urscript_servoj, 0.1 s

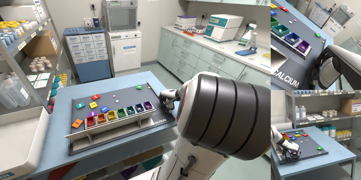R joints 45 0 128 38 40 -92, 465 -250 16, -1 0 -100, 100 0 -1, 11, tips 24 44 155, 25 90 157, 9 62 105, -14 57 94, -31 56 84. Torso joints 395. Base. Camera 21 126 632, 72 -27 -64, -34 -94 0
servoj([0.7847, -0.0071, 2.2372, 0.6648, 0.6997, -1.6048])
rq_move(235)
set_thumb([0.024, 0.044, 0.155])
set_index([0.025, 0.090, 0.157])
set_middle([0.009, 0.062, 0.105])
set_ring([-0.014, 0.057, 0.094])
set_little([-0.031, 0.056, 0.084])
set_torso([0.395])
set_base([0.000, 0.000, 0.0000])

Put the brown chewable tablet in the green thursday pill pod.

servoj([0.7871, -0.0002, 2.2485, 0.6988, 0.6832, -1.6352])
set_index([0.024, 0.090, 0.157])
set_little([-0.030, 0.056, 0.084])
set_base([0.000, 0.000, -0.0001])
